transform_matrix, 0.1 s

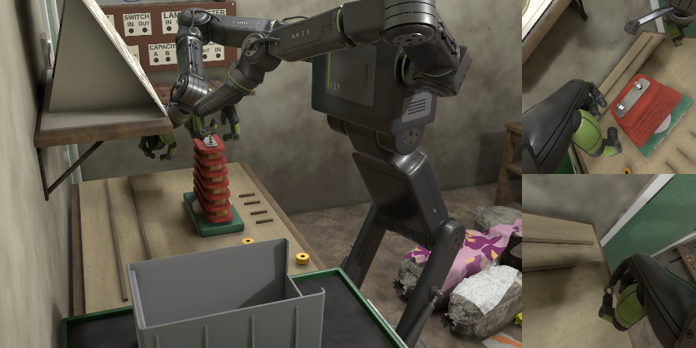R 466 -319 70, 0 -1 -100, 46 -89 1, 6, tips 17 32 106, 18 63 107, 6 44 65, -10 42 57, -22 41 52. L 483 -18 210, 0 0 -100, -76 65 0, 23, tips 16 -21 107, 17 -73 107, 6 -43 74, -10 -40 66, -21 -39 59. Base. Camera 1093 956 630, -55 -73 -40, -80 61 -1
right matrix: 0.889 0.457 0.005 0.466 0.457 -0.889 -0.005 -0.319 0.002 0.007 -1.000 0.070; gripper: 0.006; thumb: 0.017 0.032 0.106; index: 0.018 0.063 0.107; middle: 0.006 0.044 0.065; ring: -0.010 0.042 0.057; little: -0.022 0.041 0.052
left matrix: -0.646 -0.764 0.000 0.483 -0.764 0.646 -0.002 -0.018 0.001 -0.001 -1.000 0.210; gripper: 0.023; thumb: 0.016 -0.021 0.107; index: 0.017 -0.073 0.107; middle: 0.006 -0.043 0.074; ring: -0.010 -0.040 0.066; little: -0.021 -0.039 0.059
base: 0.000 0.000 0.000

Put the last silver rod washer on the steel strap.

right matrix: 0.868 0.497 0.005 0.465 0.497 -0.868 -0.012 -0.279 -0.001 0.013 -1.000 0.106; gripper: 0.000; thumb: 0.018 0.035 0.105; index: 0.018 0.060 0.106; middle: 0.006 0.045 0.065; ring: -0.011 0.042 0.057; little: -0.021 0.041 0.052
left matrix: -0.522 -0.853 -0.001 0.487 -0.853 0.522 0.000 0.005 0.001 0.001 -1.000 0.193; thumb: 0.017 -0.020 0.107
